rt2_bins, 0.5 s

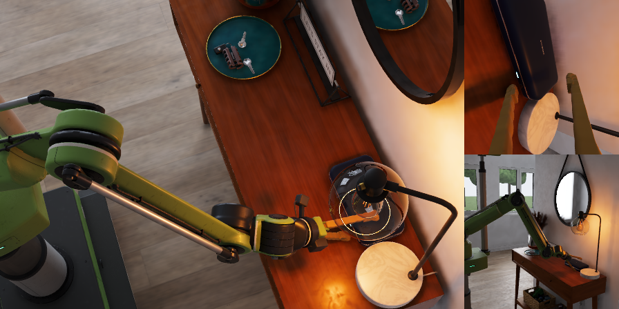R 375 893 63, 1 82 -57, 0 57 82, 96. Camera 818 521 1697, -40 8 -91, 32 94 -6

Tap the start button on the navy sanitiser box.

0 127 82 182 128 128 128 0
